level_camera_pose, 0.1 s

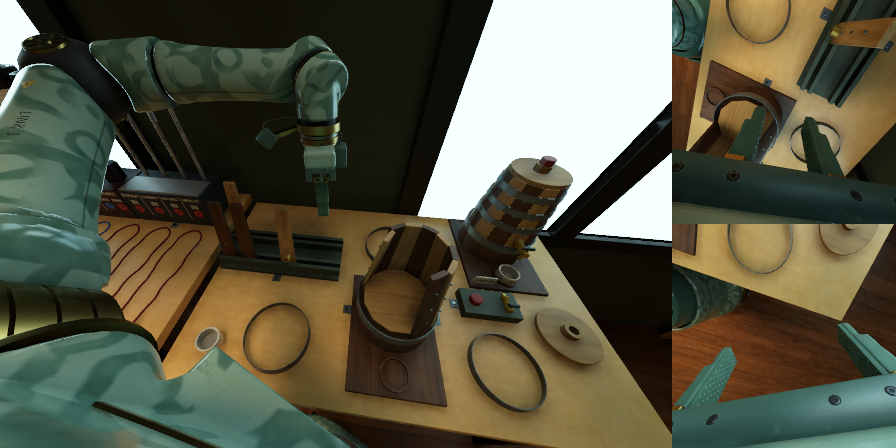R 458 305 7, 1 100 1, 91 -1 42, 110. L -26 286 343, 1 99 -14, -6 14 99, 40. Base. Head 29 45. Camera 594, 0 71 70, 100 0 0
R614576252501600501591499542110 L494571336501599486494514599040 B500500500 E500500

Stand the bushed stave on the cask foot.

L481577345500599485504515599040
